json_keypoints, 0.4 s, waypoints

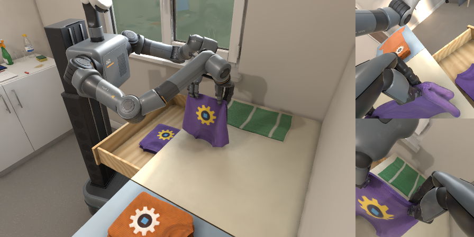R 654 -39 385, -1 1 -100, 27 96 1, 2, tips 16 32 124, 24 49 124, 6 52 126, -13 48 121. L 518 -13 383, -1 0 -100, 27 96 0, 1, tips 15 -33 123, 24 -50 125, 6 -51 125, -13 -48 121. Base. Camera 739 -950 911, -25 78 -57, 96 29 -2
{"right": {"points": [655.3, -40.6, 505.5, 651.0, -50.0, 385.4, 656.8, -29.0, 385.6], "thumb": [15.6, 32.3, 123.6], "index": [23.6, 49.1, 124.5], "middle": [5.6, 52.2, 125.9], "ring": [-12.6, 48.0, 121.1]}, "left": {"points": [519.1, -13.9, 503.2, 521.1, -3.3, 383.2, 515.6, -23.2, 383.1], "thumb": [15.4, -33.2, 123.3], "index": [23.7, -49.9, 124.8], "middle": [5.6, -50.7, 124.9], "ring": [-12.7, -48.1, 121.3]}, "base": [0.0, 0.0, 0.000]}

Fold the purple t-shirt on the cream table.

{"right": {"points": [667.5, -47.9, 475.5, 663.7, -55.9, 355.4, 669.0, -36.4, 355.6], "thumb": [22.2, 73.6, 102.7], "index": [21.7, 25.3, 111.6], "middle": [5.6, 37.6, 117.7], "ring": [-13.1, 48.3, 121.0]}, "left": {"points": [530.9, -20.5, 473.2, 533.5, -10.3, 353.2, 528.2, -29.6, 353.1], "thumb": [21.7, -72.6, 103.5], "index": [21.5, -25.0, 111.6], "middle": [5.6, -39.0, 117.8], "ring": [-12.3, -48.8, 121.3]}}
